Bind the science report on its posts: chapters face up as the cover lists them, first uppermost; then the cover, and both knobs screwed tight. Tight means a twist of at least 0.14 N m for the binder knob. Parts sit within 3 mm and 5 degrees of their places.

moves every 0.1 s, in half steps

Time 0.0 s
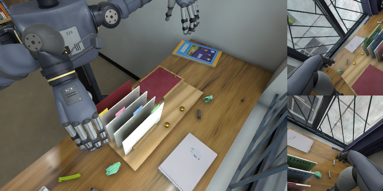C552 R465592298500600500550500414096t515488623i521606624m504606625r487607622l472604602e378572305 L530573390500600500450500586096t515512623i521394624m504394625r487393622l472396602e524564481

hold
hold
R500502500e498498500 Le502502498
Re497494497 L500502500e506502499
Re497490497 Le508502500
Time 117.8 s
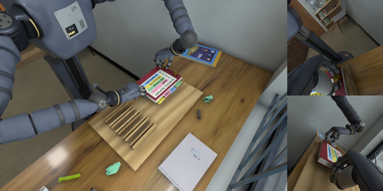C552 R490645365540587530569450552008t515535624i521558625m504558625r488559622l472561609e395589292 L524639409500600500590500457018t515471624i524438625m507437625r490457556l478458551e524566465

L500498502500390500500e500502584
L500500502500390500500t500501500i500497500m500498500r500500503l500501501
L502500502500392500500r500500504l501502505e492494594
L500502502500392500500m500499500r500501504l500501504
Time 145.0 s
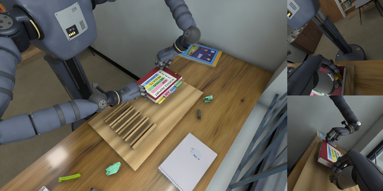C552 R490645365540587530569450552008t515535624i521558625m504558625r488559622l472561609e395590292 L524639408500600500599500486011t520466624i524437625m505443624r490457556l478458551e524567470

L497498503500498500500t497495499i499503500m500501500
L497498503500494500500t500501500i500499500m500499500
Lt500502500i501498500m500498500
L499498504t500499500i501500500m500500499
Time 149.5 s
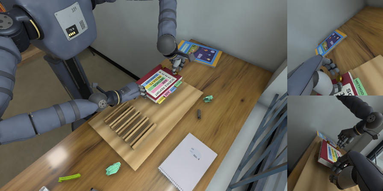C552 R490645365540587530569450552008t515535624i521558625m504558625r488559622l472561609e395590292 L539634395500600500438500422027t515475624i524433625m506432625r490460566l478461559e523563451

L499524504e500506498
L500524502
L500514500
hold
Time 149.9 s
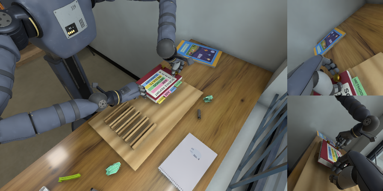C552 R490645365540587530569450552008t515535624i521558625m504558625r488559622l472561609e395589292 L539639396500600500438500422027t515475624i524433625m506432625r490460566l478461559e523565451

hold
Lt500496500i500505500m500505500
hold
Li500505500m500505500
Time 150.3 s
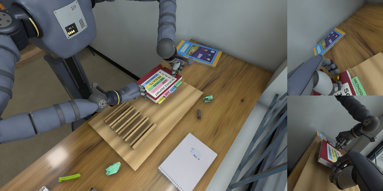C552 R490645365540587530569450552008t515535624i521558625m504558625r488559622l472561609e395589292 L539639395500600500438500422019t515471624i524437625m506437625r490460566l478461559e523565451

Lt500497500i500503500m500504500
Li500502500
Lt499500500m500501500
Lt501489497i499506498m500506497r500500499l501500499
Lt502478492i498511496m499511495r500500497l501500497
Lt503474490i498512495m499513494
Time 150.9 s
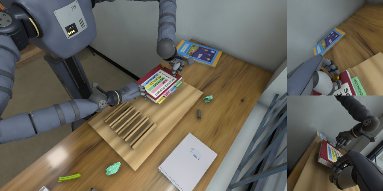C552 R490645365540587530569450552008t515535624i521558625m504558625r488559622l472561609e395589292 L539639395500600500438500422013t516468623i523441625m506440625r490460564l479460557e523565451

Lt501483494i499508497m500508496r500500497l501500497
Lm500508497r500500497
Lt501484495i499507498l500500498
Lt501485495r500500497l500500498
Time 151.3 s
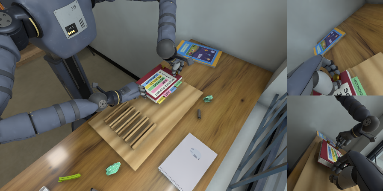C552 R490645365540587530569450552008t515535624i521558625m504558625r488559622l472561609e395589292 L539639395500600500438500422012t516468623i524441625m506440625r490460561l479460555e523565451

Lt501486496i498506498m500507497l500500498
Lt501487496r500499497l500499498
L500498502t500488497i499505499m500506498l500499498
Lt500489497
Lr500499499l500499499
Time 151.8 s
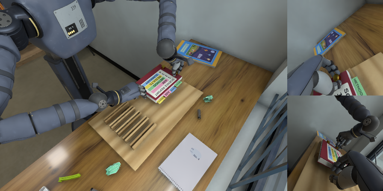C552 R490645365540587530569450552008t515535624i521558625m504558625r488559622l472561609e395589292 L539639396500600500438500422013t515469624i524441625m506440625r490459557l478459552e523565451

Lt500490497i499504499m500505498l500499499
Lt500491498r499499499
L500498500500506500500t500492498i499503499m500504498r499499499
L500498502500544500500
L500498502498586500500t500493498m500503499r500499499e510474556
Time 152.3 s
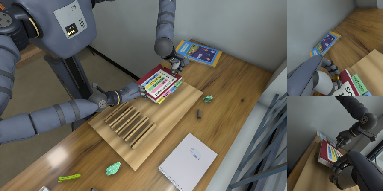C552 R490645365540587530569450552008t515535624i521558625m504558625r488559622l472561609e395589292 L539639395500600500422500437014t516469624i523440625m506440625r490458556l478458551e523564453

L500498502498606500500i500503499
L499498504500608500500t499492498e507468581
L500500502500610500500t499490497m500504498
L500500500500610500500t499489497i499505498
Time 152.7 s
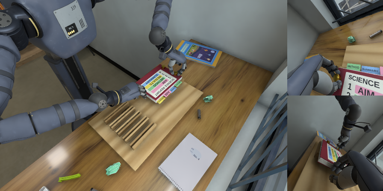C552 R490645365540587530569450552008t515535624i521558625m504558625r488559622l472561609e395589292 L539639396500600501401500513013t516469624i524440625m506440625r490457556l478458551e524558470

L500498502498610500500m500505498e492484592
L500498502498608500500t499488496
L500498502500596500500t499488496i498506498m500506498
L498500502500584502500i498507498e491464525
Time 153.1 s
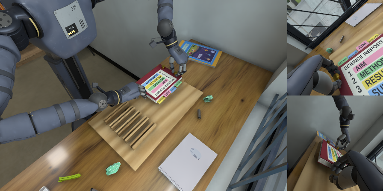C552 R490645365540587530569450552008t515535624i521558625m504558625r488559622l472561609e395589292 L538639396500600501436499577013t516468624i524440625m506439625r490457556l478458551e521555486

L498500500500574502500m500507497
L500498500498558502500t500488496e494448482
L500498500498542502500
L500498500500536500500e498486489
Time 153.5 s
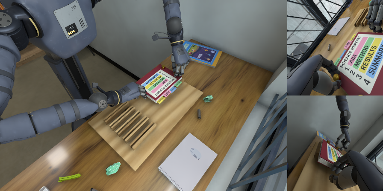C552 R490645365540587530569450552008t515535624i521558625m504558625r488559622l472561609e395589292 L538639396500600500471500596013t515468624i523440625m506440625r490457556l478458551e520545484

L500498500500536500500
L500498500500536500500e505556532
L500498500500538500500
L500498500500552500500e505586522
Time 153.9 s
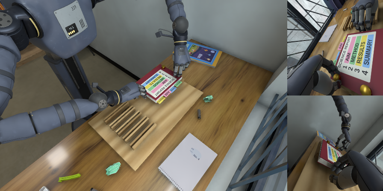C552 R490645365540587530569450552008t515535624i521558625m504558625r488559622l472561609e395589292 L538639396500600500499500600013t516468624i523440625m506440625r490457556l478458551e521554488

Re500496500 L500498500500566500500e504594511
L499498504500574500500
L500498502498590500500
L500498500498604500500
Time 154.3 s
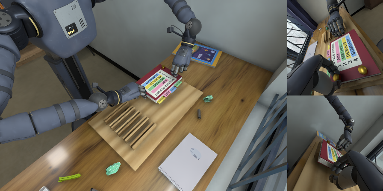C552 R490645365540587530570450552008t515535624i521558625m504558625r488559622l472561609e395589292 L538639396499600500555500583013t515468624i523440625m506440625r490457556l478458551e522570485

L498498500500610500500
L498498500500610498500e503510394
L498498502500610498500
L498496502500612498500e492490386
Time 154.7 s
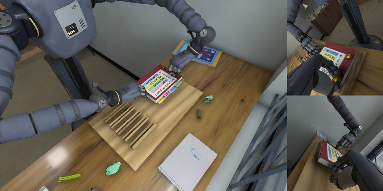C552 R490645365540587530569450552008t515535624i521558625m504558625r488559622l472561609e395589292 L538639396499600499598501518013t515469624i523441625m506440625r490457556l478458551e524574464

L500498502502612498500
L500496500502604498500t500489497i499504498m500504498e481488412
L500496500502560498500t500496499i500501499m500501499
L500496502501508496500t500501500i500499500m500499500
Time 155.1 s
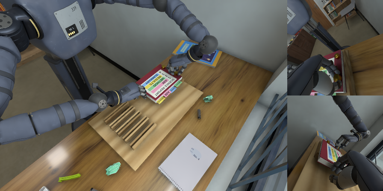C552 R490645365540587530569450552008t515535624i521558625m504558625r488559622l472561609e395589292 L538639395499600500593501462014t516470624i524440625m506440625r490457556l478458551e521572446

L499498504501452496500t499502500i500498500m500497500
L500498502500412498500t499503500i500497500m500496500e515498571
L502498502502394500500i500497500
L502500502502392500500
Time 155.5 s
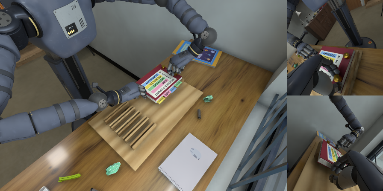C552 R490645365540587530569450552008t515535624i521558625m504558625r488559622l472561609e395589292 L538638396499600500597500524021t515473624i524437625m506436625r490457556l478458551e523572459

L500502502500390500500i500497500m500497500r500502502l500501501e508494610
L500500500498390498500i500497500r500502506l501502505
L502498502500390498500r500500505l500501504
L500498502500394500500r500500503l500501503e488472590
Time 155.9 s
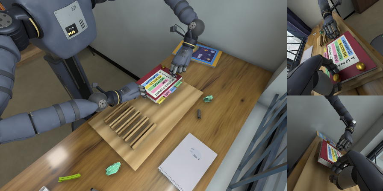C552 R490645365540587530569450552008t515535624i521558625m504558625r488559622l472561609e395589292 L538639396500600501550499586024t515473624i524434625m506434625r490459561l478460555e523570481

L500500500498408500500r500500502l500500502e490460563
Re500500500 L498500500498426500500r500500502e492450535
L500500500498434500500r500500502l501500502
L500500500500440500500r500500502
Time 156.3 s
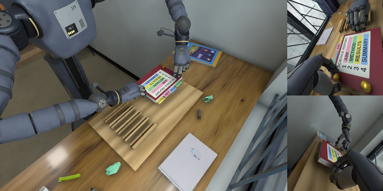C552 R490645365540587530569450552009t515535624i521558625m504558625r488559622l472561609e395589292 L538639396500600500497500600024t515473624i524434625m506434625r490459563l478460557e521561490

L498500502500446500500r500500502l500500502e497456495
L498500500500448500500r500500502e498476498
L498500500500448500500l500500501
L500500500500446500500r500501501
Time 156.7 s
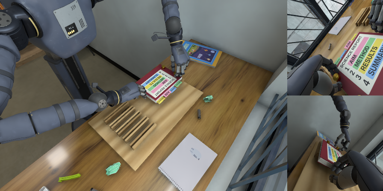C552 R490645365540587530569450552008t515535624i521558625m504558625r488559622l472561609e395589292 L538639396500600500461499592024t515473624i524434625m506434625r490459565l478460559e520555490

L502500500500436500500
L502500498500428500500l501501501
L502498498500418500500e509520469
L500498498500404500500
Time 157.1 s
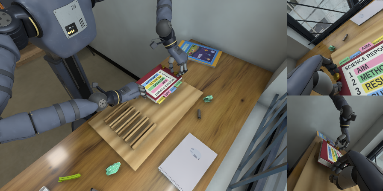C552 R490645365540587530569450552008t515535624i521558625m504558625r488559622l472561609e395589292 L538638396499600500418499557024t515473624i524434625m506434625r490460566l479461560e522560487

L500500498500394498500e512518419
L500502498500392498500
L500500498502392500500e505518405
L500500500502390500500
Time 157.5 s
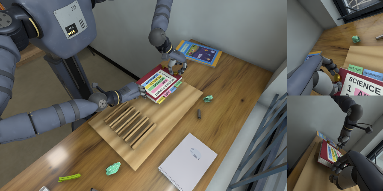C552 R490645365540587530570450552009t515535624i521558625m504558625r488559622l472561609e395589292 L539638396500600499402500481024t515473624i524434625m506434625r490460566l479461560e524564470

L500500502502390500500t500496500i500504500m500504500e493522410
L498502502502390502500
L498500500502412502500t500496500i500504500m500504500e489512438
L498502500502454500500i499500500m501500500
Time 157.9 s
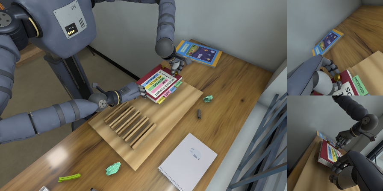C552 R490645365540587530569450552009t515535624i521558625m504558625r488559622l472561609e395589292 L538639396500600500436500423018t515471624i524437625m506438625r490460566l479461560e523569454

Lt502486496i499505498m500505498r500500498l500499498
L500500502500498500500t503472489i498512495m499511494r500500497l500500497
Lt504466485i498516494m499514493r500500497l501500497
Lt504469486r500500497l501500497
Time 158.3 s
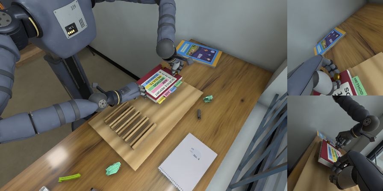C552 R490645365540587530569450552009t515535624i521558625m504558625r488559622l472561609e395589292 L538639396500600500438500421012t514467623i523439624m506440623r490460563l479461557e523569452

L502498500500520500500t505469486i498516494m500513495r500500497
L502498500500564500500t505471487i498515495m500512495r500500497l500500498
L502500500498596500500t504473488i498514495m499511495r500500497l500500498e512468564
L502500502498608500500t503476490i498513496m499510496l500499498
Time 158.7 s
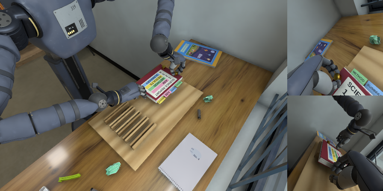C552 R490645365540587530569450552009t515535624i521558625m504558625r488559622l472561609e396589292 L538639396500600500408500461012t515467623i524439625m506440624r490460559l479461554e524566459

L502500502500610500500t503479492i498511496m499508497r500499497l500499498
L500500500500610502500t502481493i498510497m500506498l500499498e500474592
L500500500500610502500t502483494
L498500500500610502500t501484495i499509497m500505498r499499499l500499499
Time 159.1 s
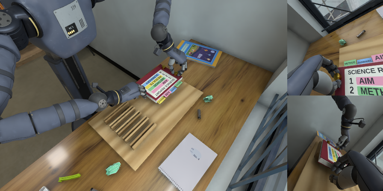C552 R490645365540587530569450552009t515535624i521558625m504558625r488559622l472561609e396589292 L539639396500600501408499540013t516467623i523438625m506440624r490459557l479459552e523560478

L498500500498604500500t501485495e488484575
L496500499498590500500r500498499l500499499e489468541
L496500501500578502500
L496500499500568502500t501484494i498510496m500506497
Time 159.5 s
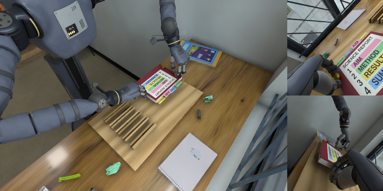C552 R490645365540587530569450552008t515535624i521558625m504558625r488559622l472561609e395589292 L539639396500600501451499587013t515467623i524438625m506440624r490457556l478458551e521555488

L498500500500556502500t502483494i498511496m500507497e498466491
L498500500500548500500t502481493
Rm500501501 L498500500500544500500t503479492i498512496m500509497e502514502
L498498500500544500500t503478492i498513496e502550517
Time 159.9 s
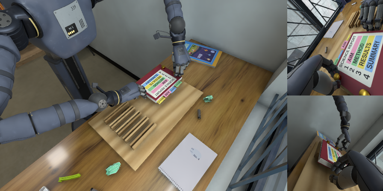C552 R490645365540587530569450552008t515535624i521558625m504558625r488559622l472561609e395589292 L539639396500600500483500599012t514467623i523438625m506440624r490457556l478458551e521552488

L498498500500548500500t503477491m500509496
L498500502500558500500t503478492m500509496
L498500502500566500500t502479493m500508497
L498500502500572502500t502481493i498512496m500507497
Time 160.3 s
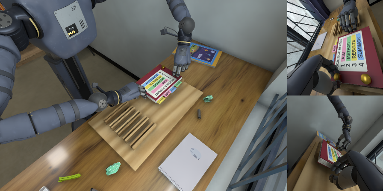C552 R490645365540587530569450552008t515535624i521558625m504558626r488559622l472561609e395589292 L539639396500600500526500596012t514467624i523438625m506440624r490457556l478458551e521564489

Rm500501500 L498500502500586500500t502482494i498511496
L498500502500602500500t502484495i499510497m500506498e509528424
L498500502500610500500t502485495
L497500503500612500500t502486495i499509497m500506498e504510388
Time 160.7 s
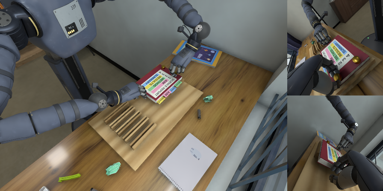C552 R490645365540587530569450552008t515535624i521558625m504558625r488559622l472561609e395589292 L539639395499600499585501553013t514468624i524439625m506440625r490457556l478458551e524571474

L497500503502612498500t502486496m500505498
L497500503502610498500t503486496i499507498
L499500504502610498500e481496402
L499498506502600498500t502489497i499505499m500503499
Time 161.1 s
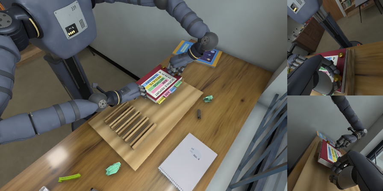C552 R490645365540587530569450552009t515535624i521558625m504558625r488559622l472561609e395589292 L538639395499600499597501476013t514469624i523440625m506441624r490457556l478458551e522572452

L501498504502556498500t500497499i500501500m500501500
L501500504502502498500t499500500i500499500m500498500
L501500506501448496500t499501500i500497500m500497500
L503500505500410498500t500502500i500496500m500496500e516498577
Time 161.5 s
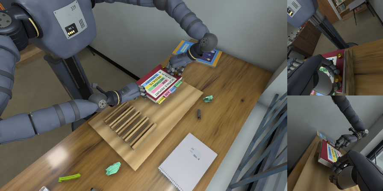C552 R490645365540587530569450552009t515535624i521558625m504559625r488559622l472561609e395589292 L538639396500600500599500486019t513472625i523438625m506439624r490457556l478458551e522572450

L503500505502392498500m500496500
L502500502502388500500e514496605
L502500500500388500500m500498500r500500501l500500501
L502498500498388498500i500499500m500498501r500500503l500501504e500484613
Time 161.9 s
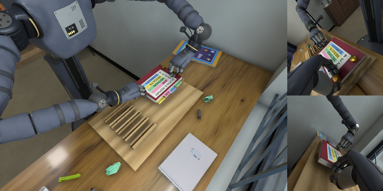C552 R490645365540587530569450552009t515535624i521558625m504559625r488559622l472561609e395589292 L538639396500600501579500561022t514472624i523435625m506435624r490457557l478458551e524572471

L502498500498390498500t501501500r500501503l501503504
L500498500498394500500i500499500r500502506l500501504e489466586
L500498500498410500500i500499500m500499500r500501504l500500502
Re502502500 L500498498498426500500r499500504l500500502e493450533
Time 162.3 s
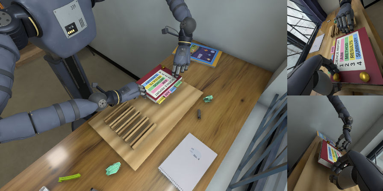C552 R490645365540587530569450552009t515535624i521558625m504559625r488559622l472561609e395589292 L538639396500600501520499598024t515473624i523434625m506434625r490459562l478460556e521565488

L500500500500434500500r500500502
L500498500500440500500r500500502l500500502
L498498500500448500500r500500502
L498500500500452500500l501500502e498480498
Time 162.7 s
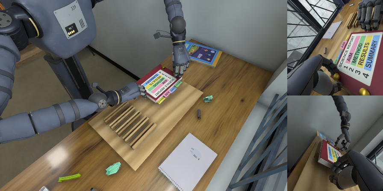C552 R490645365540587530569450552009t515535624i521558625m504559625r488559622l472561609e395589292 L538639396500600501479499598025t515473624i523434625m506433625r490459565l478460558e521554488

L498500500500452500500r500501501e499516512
L502500500500448500500r500501501
L502500500500440500500
Rm499500500 L502500500498430500500
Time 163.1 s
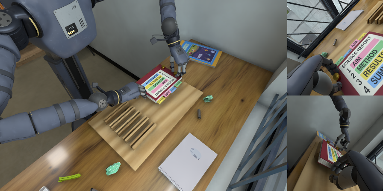C552 R490645365540587530569450552008t515535624i521558625m504558625r488559622l472561609e395589292 L538639396499600501442499581025t515473624i523434625m506433625r490460566l479460559e521558490

L502498498498420500500
L502498498500408500500e511518449
L500500498500396500500
Rm501500500 L500500498500392498500e510516408
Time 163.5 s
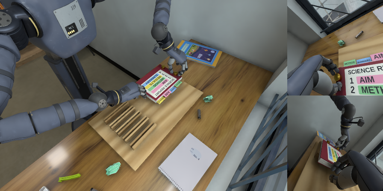C552 R490645365540587530569450552008t515535624i521558625m503558625r488559622l472561609e395589292 L538639396500600499403500524025t515473624i523434625m506433625r490460566l479460559e523563481

L500502498502390500500
L500502500502390500500e500516400
L498502500502390500500t500495500i500504500m500505500
L498500500502392500500
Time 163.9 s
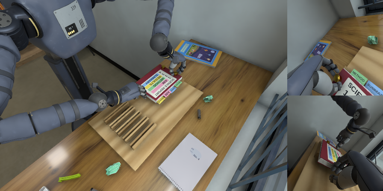C552 R490645365540587530569450552008t515535624i521558625m504558625r488559622l472561609e395589292 L539639396501600499415500447021t514472625i524436625m506436625r490460566l479460559e524567462

Rm500501501 L498500500502404502500t501500500i500505500m500505500e488518432
L500500500502444502500t501495498i500501499m500501499
L500500500t502484495i499505498m500505497r500500497l500500498
Lt503475491i498510496m500509495
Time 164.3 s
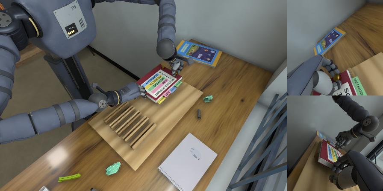C552 R490645365540587530569450552009t515535624i521558625m504559626r488559622l472561609e395589292 L538639396500600500438500421014t515468624i523438625m506439624r490460565l479460558e523570453

Rm500500499 Lt504468486i498515494m499513493r500500497l500500497
L500498502500500500500t504469486m499513494r500500497
L500498502500514500500r500500497l501499498
L502498502500554500500t503471487i497514495r500500497l501499498e507480532
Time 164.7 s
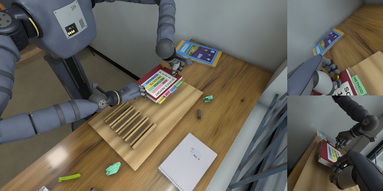C552 R490645365540587530569450552009t515535624i521558625m504558625r488559622l472561609e395589292 L538639395500600500432500427011t516467623i524439624m505440623r490460561l479460555e523570453

L502498502500590500500t502473488i497513495m500511495r500500497l500499498
L502498502498606500500t502475490i498512496m500510496l500500498e512470576
L502498502498610500500t501477491i498512496m501509496r500499497l500500498
L502498502500612500500t501478492i498511497m501508497l500499498e502474595
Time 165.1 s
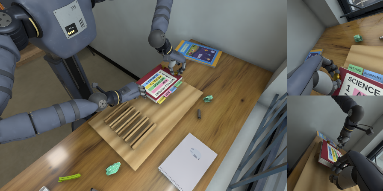C552 R490645365540587530569450552009t515535624i521558625m504558625r488559622l472561609e396589292 L538639396500600500400500495012t516467623i524439624m506441624r490460558l479459552e524564468

L502500500500612500500t500480493i498510497m500507497
L500500500500612502500t500481493i498509497m500506497r500499499l500499499e490478590
L500500502500606502500t500483494i499508497m500506498
L498500502498594502500m500506498r499498499e488476555
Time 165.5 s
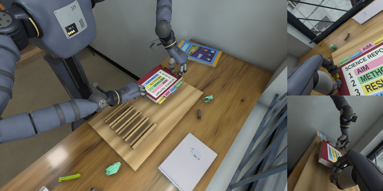C552 R490645365540587530569450552009t515535624i521558625m504558625r488559622l472561609e395589292 L538639396500600501426499567013t515467623i524438625m506440624r490458556l478458551e522559485

L498500500498584502500e491460523
L498500500500574500500t501482494i498509497m500508497
L498500500500560500500
Rm500500501 L500498500498548500500i498509497e499484494
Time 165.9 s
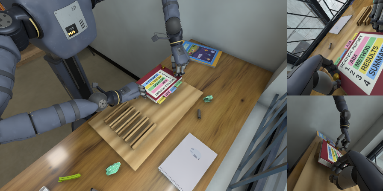C552 R490645365540587530569450552008t515535624i521558625m504558625r488559622l472561609e395589292 L538639396500600501468499595012t515467624i524439624m506440624r490457556l478458551e520552488

L500498500498544500500e502520511
L500500500500544500500e502546517
L500500500500550500500
L500500500500558500500
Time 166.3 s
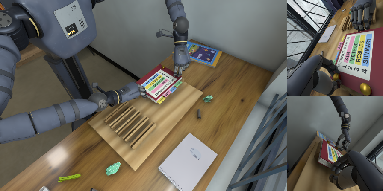C552 R490645365540587530569450552008t515535624i521558625m504558626r488559622l472561609e395589292 L539639396500600500502500600012t515467624i524439624m506440624r490457556l478458551e521559490

L498498500500566500500
Rm500500499 L498498502500572500500
L498500500500588500500
L498500500500602500500t500483494e509528422
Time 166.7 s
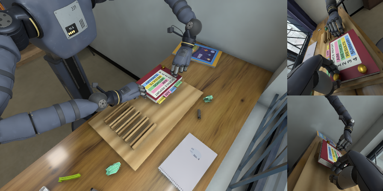C552 R490645365540587530570450552008t515535624i521558625m504558625r488559622l472561609e395589292 L539639396500600500557500582012t515467624i524439624m506440624r490457556l478458551e522569484

Rm500501500 L498498502500610500500
L498500502500612500500
L498500502500610498500e498506387
Rm500500501 L498500502500610498500
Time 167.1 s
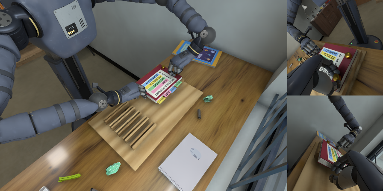C552 R490645365540587530569450552009t515535624i521558625m504558625r488559622l472561609e395589292 L539639396500600499599501516012t514467624i523440624m506440624r490457556l478458551e524572463

L498498502502612498500t502483494i499507498m500506497
L498498502502600498500t501488496i499505498m500504498e481492418
L498498502502554498500t500496499i500501500m500501500
L499498504502502498500t499500500i500499500m500499500
